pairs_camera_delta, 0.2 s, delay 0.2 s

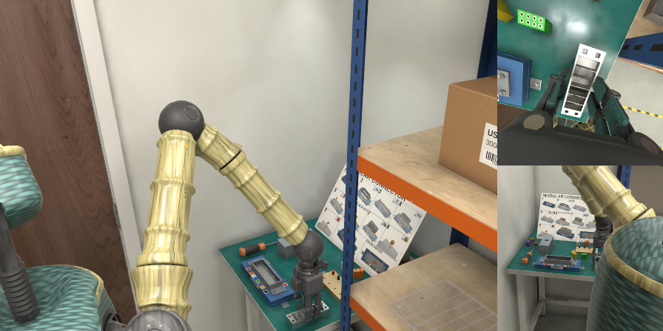R 178 430 1336, 6 90 43, 43 37 -82, 39. Camera 1009, -6 -90 -43

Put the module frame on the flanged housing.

position x=-20 y=-45 z=+8 rotation rx=-0.9 ry=-10.0 rz=-4.9 grip=-10
